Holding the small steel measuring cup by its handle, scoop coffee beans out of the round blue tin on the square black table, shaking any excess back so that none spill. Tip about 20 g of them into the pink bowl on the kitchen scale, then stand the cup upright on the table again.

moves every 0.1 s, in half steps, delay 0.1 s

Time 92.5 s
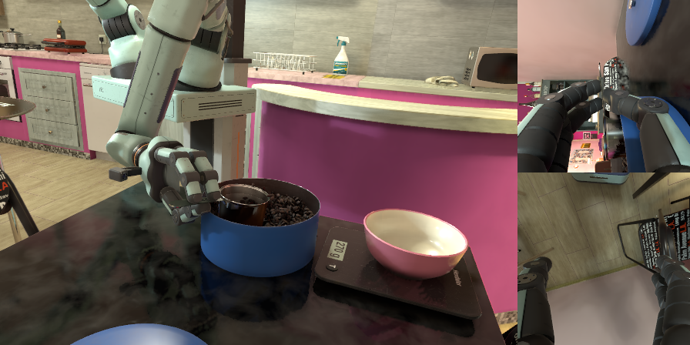C519 R330523436500600500574500433152t500408677i515590678m485590678e346429521 L480553370561504421492600499000t500508676i515489677m485490678e471468422

L500490500495500504500
L500482500489498510500
L503474499483496516500
L505466499479494520500e501478505
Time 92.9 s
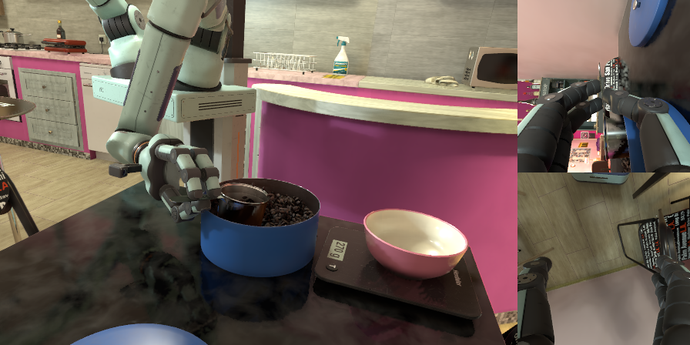C519 R331523436500600500574500433152t500408677i515590678m485590678e346429521 L481552370561503421488599495000t500508676i515489677m485490678e471467422

L509462501477492523500e500476507
L510462503474492524500e496474507
L510464503473492526500
L511466504473492526500
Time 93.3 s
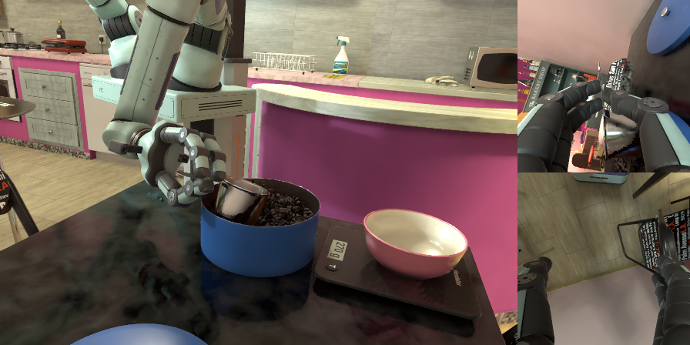C519 R331523436500600500574500433152t500408677i515590678m485590678e346430521 L482544370565500424473594478000t500508676i515489677m485490678e470461423

L513468506473492526500
L514472508474492524500e496480507
L514474508474492524500
L515478509473494526500
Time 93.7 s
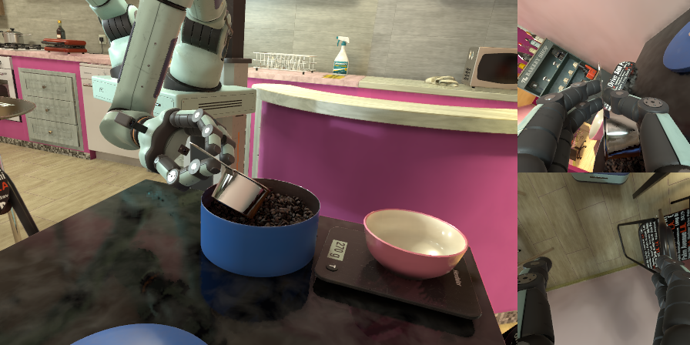C519 R330523436500600500574500433152t500408677i515590678m485590678e346430521 L485537372569498428457579456000t500508676i515489677m485490678e469455425

L517480510473494526500
L517484510473492526500e497484505
L517486510473492526500e500488504
L518488513474492524500e497488505
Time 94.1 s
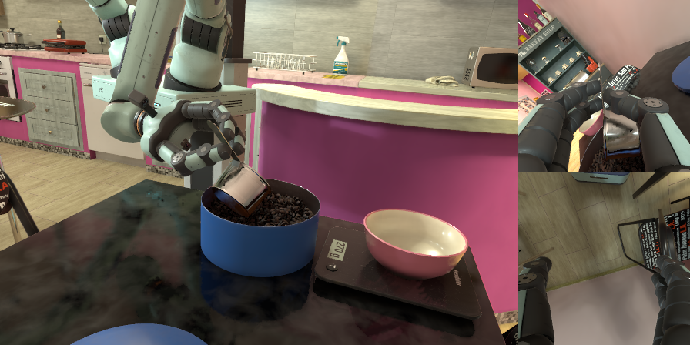C519 R330523436500600500574500433152t500408677i515590678m485590678e346429521 L488533374573498431447561442000t500508676i515489677m485490678e468452426

L517490515474492524500e497488505
L517494515473492526500
L517498515474492524500
L516498512478494522500
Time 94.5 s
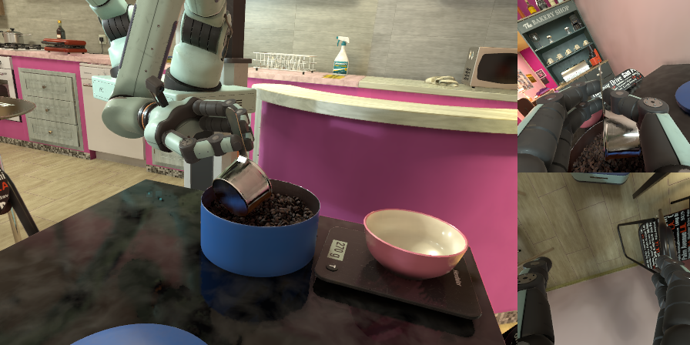C519 R330523436500600500574500433152t500408677i515590678m485590678e346429521 L492531377577498436441538428000t500508676i515489677m485490678e468449427

L513500510482494517500
L509500508487496513500
L504500505493498508500e506500501
L501500503496498502500
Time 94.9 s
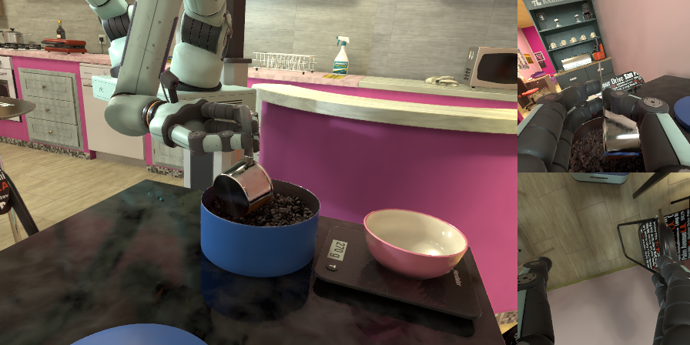C519 R331523436500600500574500433152t500408677i515590678m485590678e346429521 L495531379579500439440520422000t500508676i515489677m485490678e467447428

hold
hold
L500498500
hold
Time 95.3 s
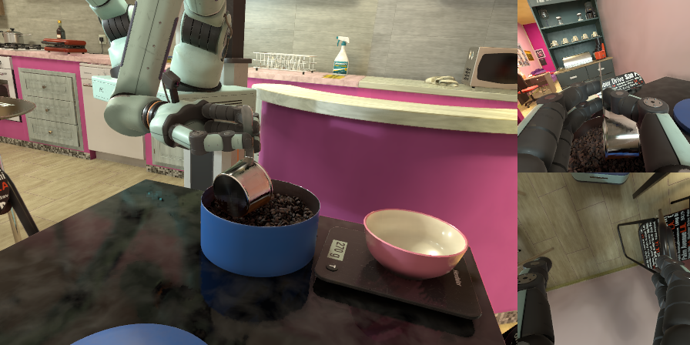C519 R330523436500600500574500433152t500408677i515590678m485590678e346429521 L495532379580500440441518421000t500508676i515489677m485490678e468448428

hold
hold
hold
hold
hold
hold
hold
hold
hold
hold
hold
hold
hold
hold
hold
hold
hold
hold
hold
hold
hold
Lt500473484
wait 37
L502504501496502502500
L503508502493502508500
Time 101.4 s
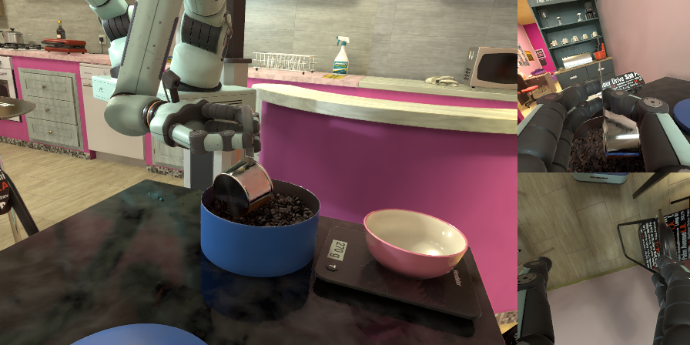C519 R330523436500600500574500433152t500408677i515590678m485590678e346430521 L495531379580500440441517421000t500508676i515489677m485490678e468448428

L506518506487500511500
L508528510482498515500
L509536512484500511500
L511536513490500508500e496530488
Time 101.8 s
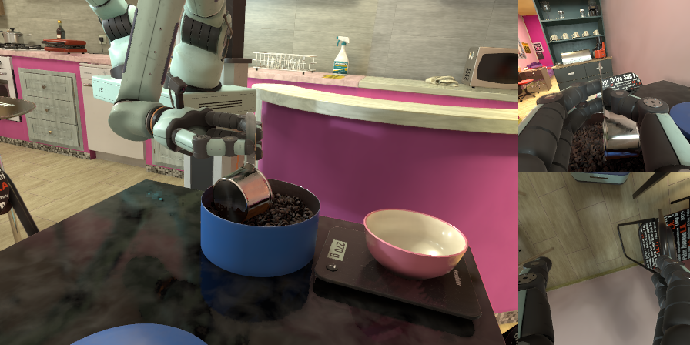C519 R330523436500600500574500433152t500408677i515590678m485590678e346430521 L496535380580500439440506421000t500508676i515489677m485490678e466450427

L513532517e502528489
L515528521e501524491
L518524525e497520493
L519518526503500499500i500524487m500523489e502516497
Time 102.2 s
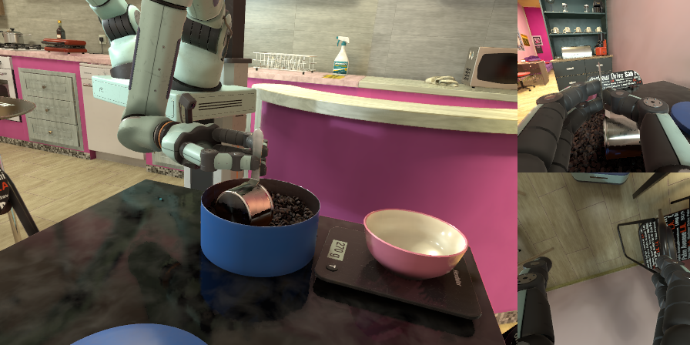C519 R331523436500600500574500433152t500408677i515590678m485590678e346429521 L499542384579500439439500421000t500508676i515489677m485490678e465456424

L521512527505500496500e504510498
L524510531509500494500e507508497
L524506531515500490500e510506499
L520504529520498486500i500527486m500521490e507504500
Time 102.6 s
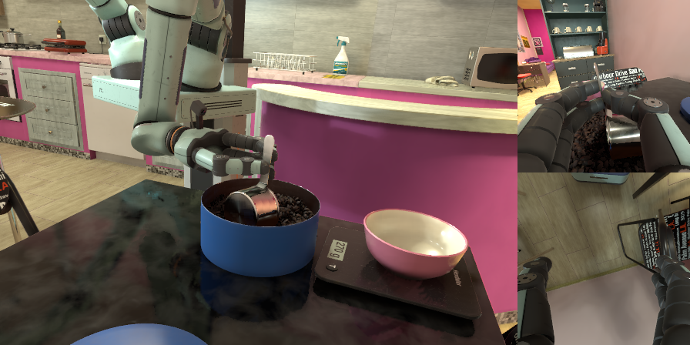C519 R330523436500600500574500433152t500408677i515590678m485590678e346429521 L504545390579500439439505421000t500508676i515487678m485492677e467458424

L513500517526498481500e509502501
L504496505531500476500e511498502
L494492494532500475500
L488490486532500475500
